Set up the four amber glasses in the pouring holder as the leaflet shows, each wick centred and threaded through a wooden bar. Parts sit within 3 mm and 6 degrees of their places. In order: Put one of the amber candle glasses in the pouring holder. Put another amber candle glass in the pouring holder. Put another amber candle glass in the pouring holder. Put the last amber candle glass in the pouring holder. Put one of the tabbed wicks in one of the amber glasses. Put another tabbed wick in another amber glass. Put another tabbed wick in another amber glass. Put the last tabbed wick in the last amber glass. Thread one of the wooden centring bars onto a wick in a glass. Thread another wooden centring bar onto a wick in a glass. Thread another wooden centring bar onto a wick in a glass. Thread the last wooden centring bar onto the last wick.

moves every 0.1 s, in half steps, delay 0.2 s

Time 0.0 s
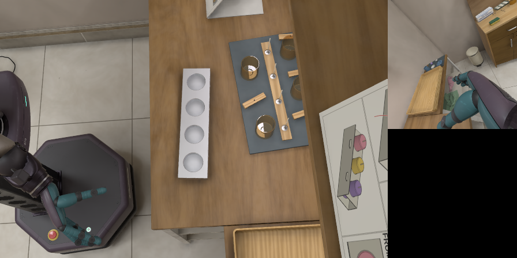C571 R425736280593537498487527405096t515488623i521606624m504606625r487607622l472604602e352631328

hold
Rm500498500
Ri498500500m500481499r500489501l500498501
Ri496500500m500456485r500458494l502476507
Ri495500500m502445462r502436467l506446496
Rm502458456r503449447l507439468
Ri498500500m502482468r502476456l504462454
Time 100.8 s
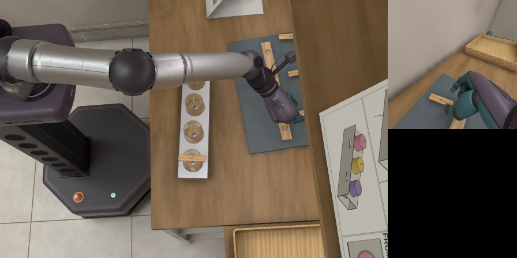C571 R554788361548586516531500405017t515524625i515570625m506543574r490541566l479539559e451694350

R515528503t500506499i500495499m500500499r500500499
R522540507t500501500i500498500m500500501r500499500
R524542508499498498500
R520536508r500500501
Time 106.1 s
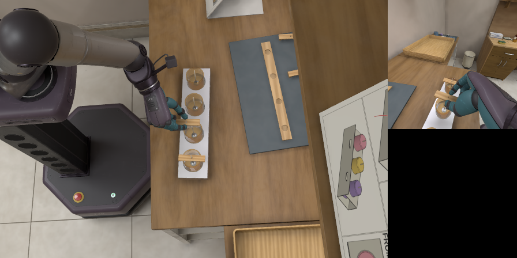C571 R471768348551586497495500400005t516532625i516561626m507544566r490542559l479541553e416649345

R513514498
R517522498500502500500
R517526498
R511530499
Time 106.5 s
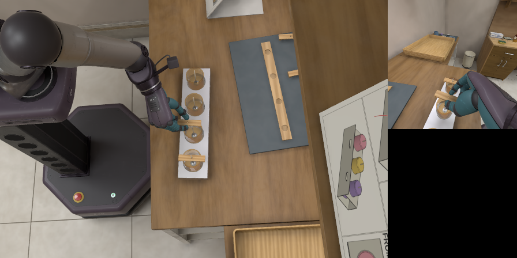C571 R472769348551586497495500400006t516532625i516561626m507544567r490542560l479541554e417650345

R506530499
R500532500
R500532500
R498534501
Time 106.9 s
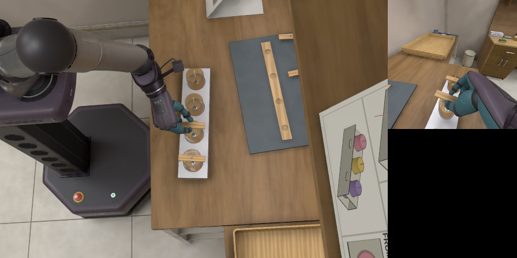C571 R474774348551586497494500400006t516532625i516561626m507544567r490542560l479541554e422654344

R500534500
R497530499
R497524499
hold
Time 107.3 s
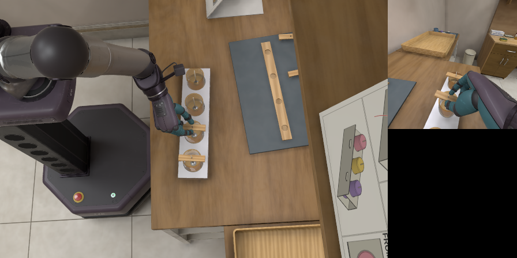C571 R474779348551586497494500400006t516532625i516561626m507544567r490542560l479541554e426659343

hold
hold
hold
Rt500505499i501496499r500500501
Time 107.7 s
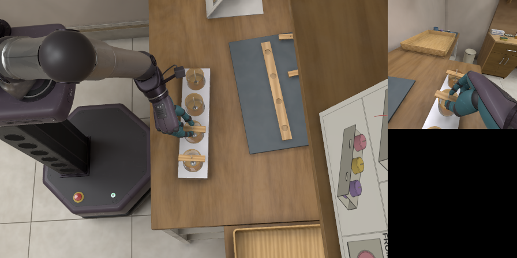C571 R474782348551586497494500400006t516532625i516561626m507544567r490542560l479541554e429661342

Rt500502500i500499500r500500501
Rt500499500i500501500r500500499
Rt500497500i499503500r500500499
Rt500496500
